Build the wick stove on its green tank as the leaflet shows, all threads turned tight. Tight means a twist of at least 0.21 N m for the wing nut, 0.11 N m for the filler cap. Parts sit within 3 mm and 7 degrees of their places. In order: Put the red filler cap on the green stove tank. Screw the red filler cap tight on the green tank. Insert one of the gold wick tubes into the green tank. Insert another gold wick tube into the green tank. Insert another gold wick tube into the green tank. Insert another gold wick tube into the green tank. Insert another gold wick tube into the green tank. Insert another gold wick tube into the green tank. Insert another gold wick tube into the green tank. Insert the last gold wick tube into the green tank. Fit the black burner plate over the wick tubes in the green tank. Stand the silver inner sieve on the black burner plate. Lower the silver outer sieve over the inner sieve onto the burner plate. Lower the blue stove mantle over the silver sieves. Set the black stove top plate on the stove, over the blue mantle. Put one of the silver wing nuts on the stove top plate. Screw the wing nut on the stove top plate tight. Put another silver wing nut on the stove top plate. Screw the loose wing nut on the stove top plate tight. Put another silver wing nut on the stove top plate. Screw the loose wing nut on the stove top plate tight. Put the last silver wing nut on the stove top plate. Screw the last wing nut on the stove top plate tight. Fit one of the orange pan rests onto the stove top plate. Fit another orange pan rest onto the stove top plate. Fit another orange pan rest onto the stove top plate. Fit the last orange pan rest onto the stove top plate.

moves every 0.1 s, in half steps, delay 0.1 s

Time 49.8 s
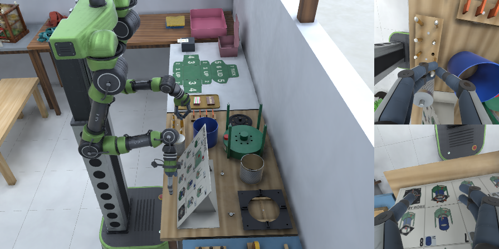C541 R471799492500600500506500600087t500447646i512552647m488552647e386748507 L485791608500600500600500506000t500505645i512494646m488491647e387749627

L609434459
L619454457499498504500
L625470458
L629482458
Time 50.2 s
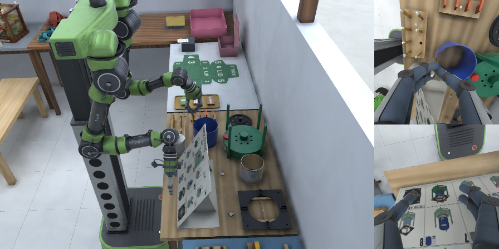C541 R471799492500600500506500600087t500447646i512552647m488552647e386748507 L504780601497600500600503507000t500505645i512494646m488491647e413755621

L629490458
L629494460
L629498460
L629500462499500496500
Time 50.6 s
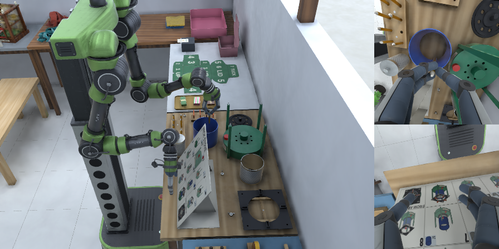C541 R471799492500600500506500600087t500447646i512552647m488552647e386748507 L524779595497600500600503507000t500505645i512494646m488491647e431755615

L629504462
L629506462
L629510462
L629514462498502500500
